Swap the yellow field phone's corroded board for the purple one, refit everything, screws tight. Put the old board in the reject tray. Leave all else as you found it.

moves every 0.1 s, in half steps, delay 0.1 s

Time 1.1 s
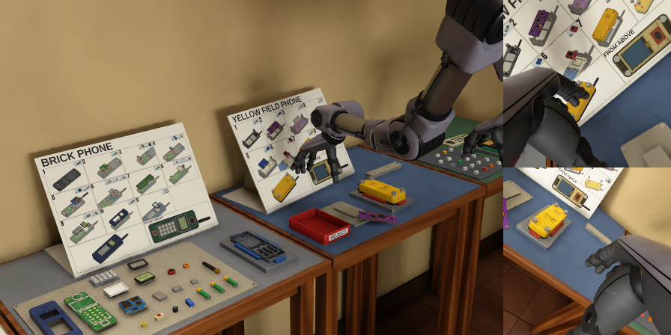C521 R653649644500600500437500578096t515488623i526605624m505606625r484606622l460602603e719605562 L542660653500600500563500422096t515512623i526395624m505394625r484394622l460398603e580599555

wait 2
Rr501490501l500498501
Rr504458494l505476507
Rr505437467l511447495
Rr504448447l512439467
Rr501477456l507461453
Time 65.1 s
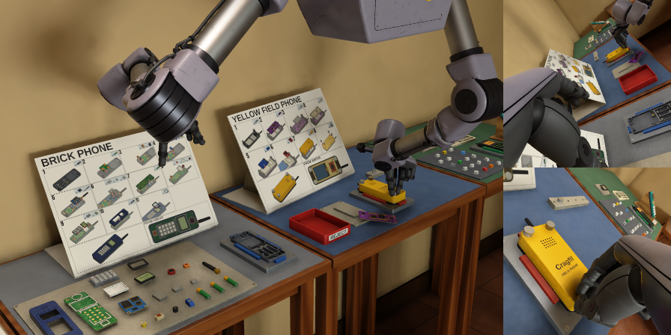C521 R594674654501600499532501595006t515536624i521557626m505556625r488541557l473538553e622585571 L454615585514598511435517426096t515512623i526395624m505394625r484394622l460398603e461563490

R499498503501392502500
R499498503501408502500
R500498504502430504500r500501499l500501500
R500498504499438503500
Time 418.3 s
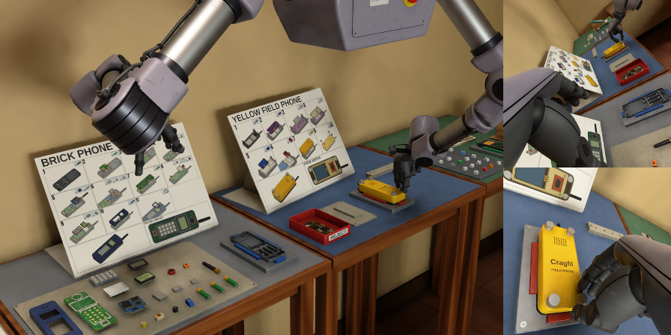C521 R602674659502600500484500599019t515530624i522564626m505564625r489540565l473538559e637578578 L442616575514598511435517426096t515512623i526395624m505394625r484394622l460398603e449564479

R501500502499440503500
R503500501500444500500
R502498499500448500500
R502500499500448500500
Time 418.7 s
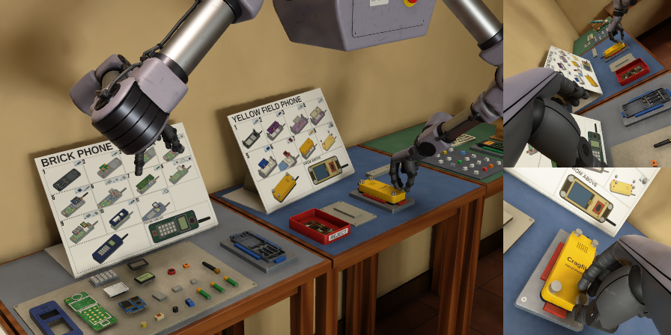C521 R602674660500600500440500580019t515530624i522564626m505564625r489540566l473538560e645573586 L442616575514598511435517426096t515512623i526395624m505394625r484394622l460398603e449564479

R500500500500446500500
R500500500498442501500
R499500498497438499500
R498498501497440499500
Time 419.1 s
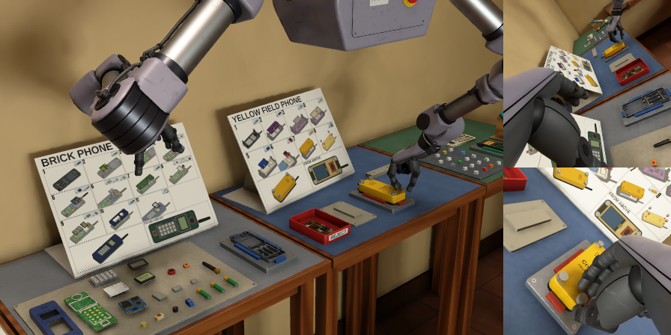C521 R602674660501600501415500552019t515530624i522564626m505564625r489540566l473538560e650569596 L442616575514598511435517426096t515512623i526395624m505394625r484394622l460398603e449564479

R499500498498430501500
R500498500498410501500
R501498502498396501500
R499498503497388499500
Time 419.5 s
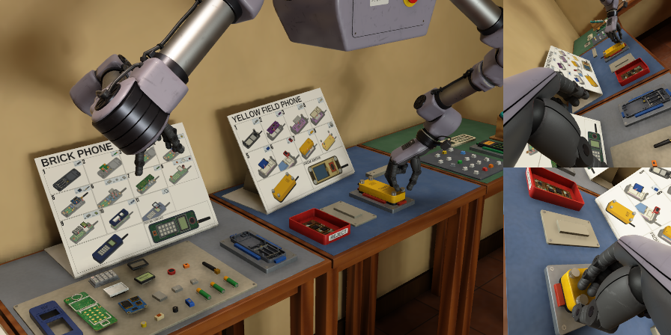C521 R602674660500600502401500485019t515530624i522564626m505564625r489540566l473538560e649568614 L442616575514599511435517426096t515512623i526395624m505394625r484394622l460398603e449564479

R500500500497386499500
R503500501497386499500
R503500501497386497500
R503500501498384496500
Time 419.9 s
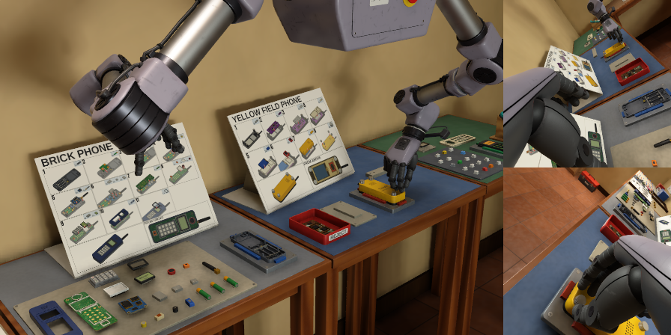C521 R602674660499600501446500416019t515530624i522564626m505564625r489540566l473538560e635580620 L443616575513599511435517426096t515512623i526395624m505394625r484394622l460398603e449564479

R500502500498384496500
R500502500499386494500
R498500501499404494500
R497498499498446496500
